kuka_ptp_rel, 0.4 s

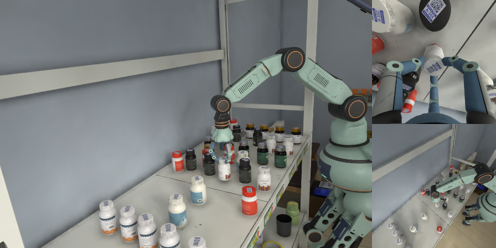R joints -15 38 78 -2 57 -41, 560 147 110, -1 0 -100, 55 84 -1, 37, tips 0 -27 146, 22 13 145, -22 13 145. Torso joints 291. Base. Camera 588 1271 601, 11 -96 -27, -99 -9 -8

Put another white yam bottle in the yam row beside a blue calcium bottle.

PTP_REL {A1 -0.04, A2 -1.32, A3 -0.84, A4 0.04, A5 2.17, A6 -0.05}
GRIP(21.7)
